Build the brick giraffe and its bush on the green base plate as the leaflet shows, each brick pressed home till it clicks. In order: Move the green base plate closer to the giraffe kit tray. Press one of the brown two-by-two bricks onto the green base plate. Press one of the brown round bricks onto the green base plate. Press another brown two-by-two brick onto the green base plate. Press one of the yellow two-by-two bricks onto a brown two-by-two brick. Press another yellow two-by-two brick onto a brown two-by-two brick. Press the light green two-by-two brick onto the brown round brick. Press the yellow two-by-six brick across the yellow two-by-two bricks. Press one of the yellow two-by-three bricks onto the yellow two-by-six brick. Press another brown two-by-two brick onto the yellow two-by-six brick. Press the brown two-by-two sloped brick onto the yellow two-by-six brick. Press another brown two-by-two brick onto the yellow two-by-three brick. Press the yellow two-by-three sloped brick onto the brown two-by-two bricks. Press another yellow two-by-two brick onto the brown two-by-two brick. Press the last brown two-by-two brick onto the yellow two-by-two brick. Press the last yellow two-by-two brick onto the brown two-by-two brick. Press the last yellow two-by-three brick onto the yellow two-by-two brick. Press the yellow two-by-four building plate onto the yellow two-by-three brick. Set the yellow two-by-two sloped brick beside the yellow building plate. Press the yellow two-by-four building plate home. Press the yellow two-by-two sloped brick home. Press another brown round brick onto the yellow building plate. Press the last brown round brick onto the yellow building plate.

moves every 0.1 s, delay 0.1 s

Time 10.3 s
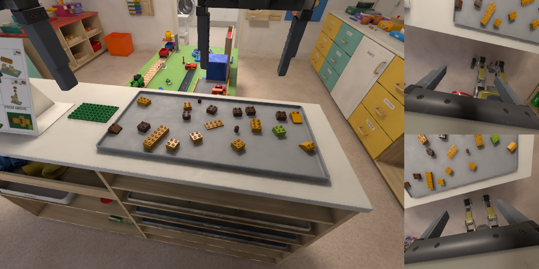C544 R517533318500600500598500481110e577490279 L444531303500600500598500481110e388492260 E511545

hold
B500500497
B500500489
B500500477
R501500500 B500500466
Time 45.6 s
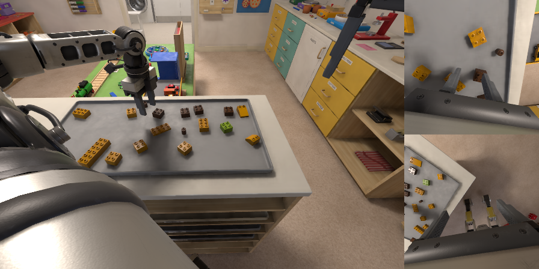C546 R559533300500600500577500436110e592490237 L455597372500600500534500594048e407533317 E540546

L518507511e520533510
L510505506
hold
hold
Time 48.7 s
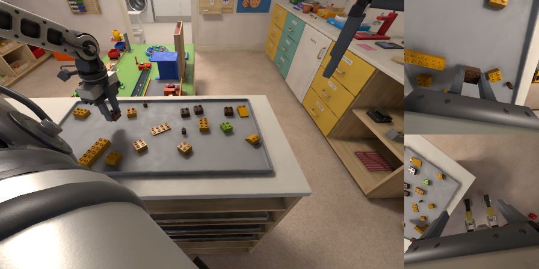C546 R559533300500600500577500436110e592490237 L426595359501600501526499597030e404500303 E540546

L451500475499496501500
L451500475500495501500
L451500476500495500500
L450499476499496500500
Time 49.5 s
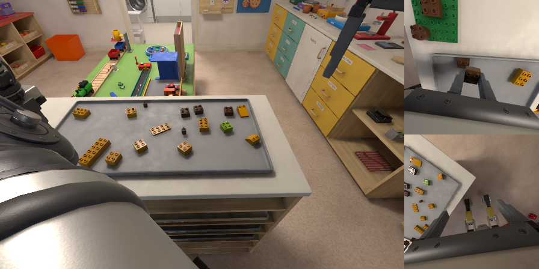C546 R559533300500600500577500436110e592490237 L383595337500600500512500599030e398495282 E540546

L451499476500495501500
L451499476500496501500
L451500477499496500500
L451500477499495500500
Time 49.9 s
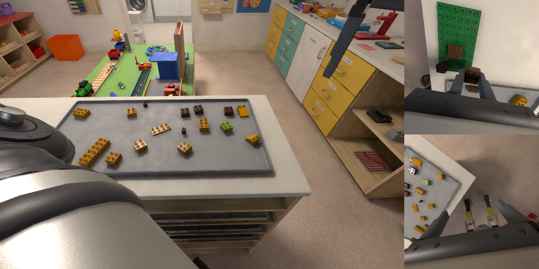C546 R558533300500600500577500436110e592490237 L361595326500600501505499600030e394500275 E540546

L455501478500496501500
L465504482500497501500
L475508488
L487507495500499500500
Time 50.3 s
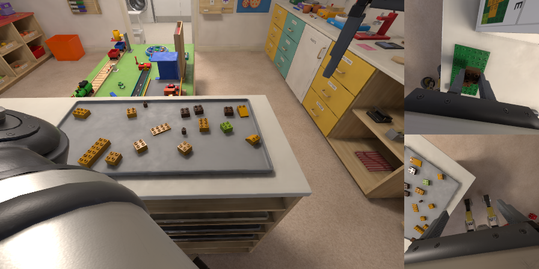C546 R559533300500600500577500436110e592490237 L342596317500600500499500600030e390509273 E540546

L496504499
L500502500
hold
hold
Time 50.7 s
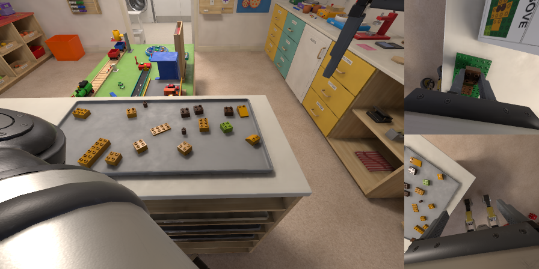C546 R559533300500600500577500436110e592490237 L339598315500600500498500600030e389513274 E540546

hold
L501503501
L501507501499501501500
L501509501
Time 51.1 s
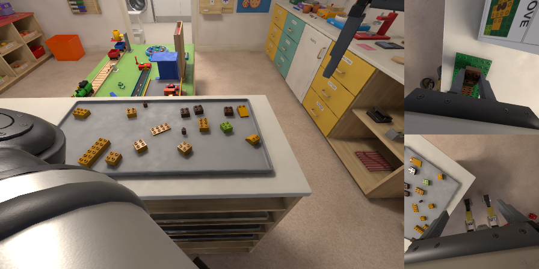C546 R559533300500600500577500436110e592490237 L339599315500600500498500600030e389513274 E540546

L500509500
L500508500
L500508500
L500507500
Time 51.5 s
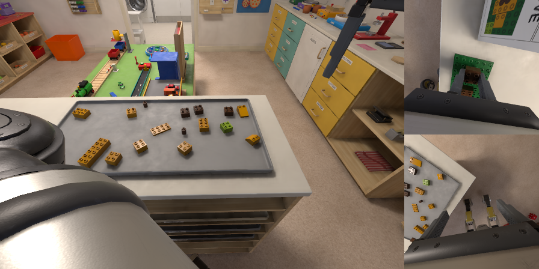C546 R558533300500600500577500436110e592490237 L339603316500600500499500600030e389515275 E540546

L500505500
L500504500
L500505500
L500509500
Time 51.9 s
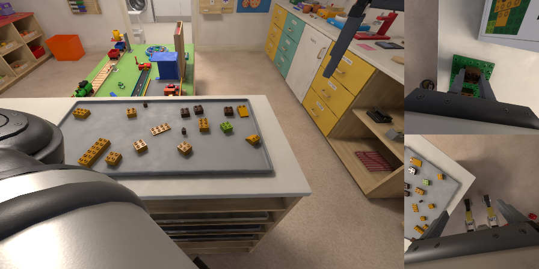C546 R558533300500600500577500436110e592490237 L339605316500600499499501600030e389516276 E540546

L500513500
L500512500
L500510500
L500506500
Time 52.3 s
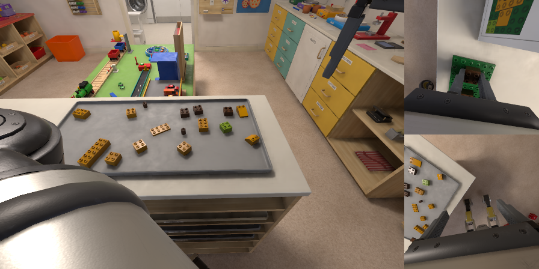C545 R558533300499600500577501436110e591490237 L338606316499600500499500600030e388518276 E540546

L500501500
L500500500
hold
hold
L500500500500500500514
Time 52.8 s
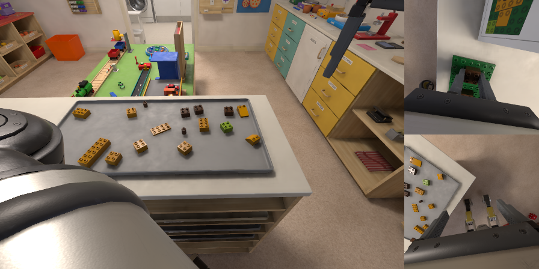C546 R559533300500600500577500436110e592490237 L339606316499600500499500600030e389517276 E540546

hold
hold
hold
L500498500
L500487500
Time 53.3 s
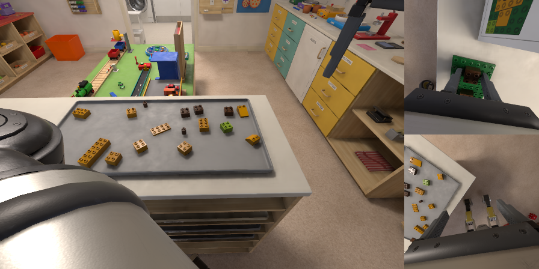C546 R558533300500600500577500436110e592490237 L339606316499600500499500600044e389517276 E540546

L504476500
L520477501500501500500
L538485503500503500500
L549492504500504499500
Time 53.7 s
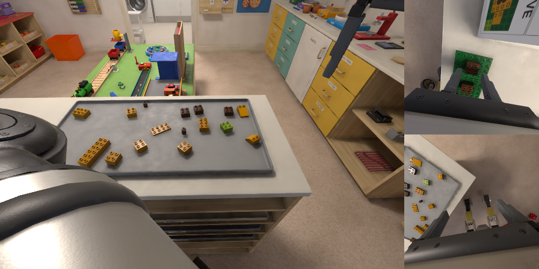C546 R558533300500600500577500436110e592490237 L343598316499600500499500600044e390509273 E540546

L554498505500504499503
L555501505500504500500
L556501505500504499500
L556500504500505499500
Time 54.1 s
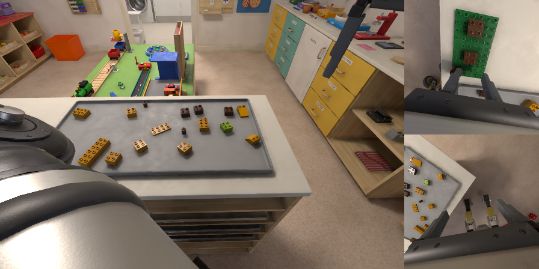C546 R559533300500600500577500436110e592490237 L365596318499600500506500600047e396496271 E540546

L555501504500505499500
L555501504500504499500
L555501505500504499500
L555500505500504499500
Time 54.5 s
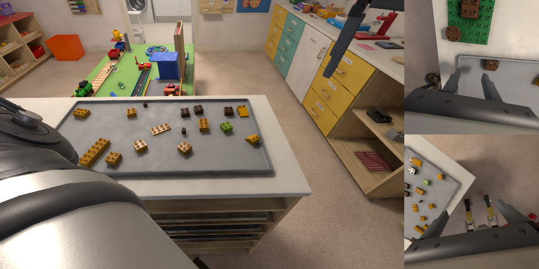C546 R559533300500600500577500436110e592490237 L390597320499600500512500599047e402487275 E540546

L555500504500504499500
L555500504500504500500
L555501505500505500500
L553501505500504499500
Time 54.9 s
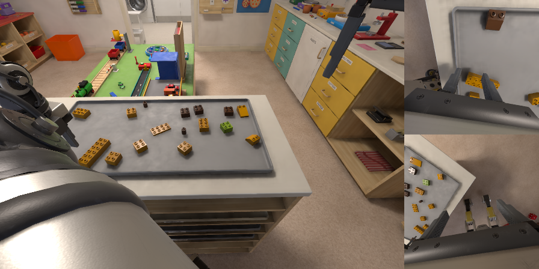C546 R558533300500600500577500436110e592490237 L414597323499600500519500598047e411480285 E540546

L549502504500503499500
L538505503500503499500
L525509502e508504519
L512507502e501505510
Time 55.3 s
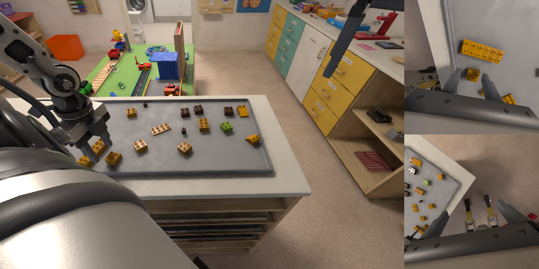C546 R558533300500600500577500436110e592490237 L435598324499600499525501597047e421478297 E540546

Le499502502
L500500500
hold
L500501500
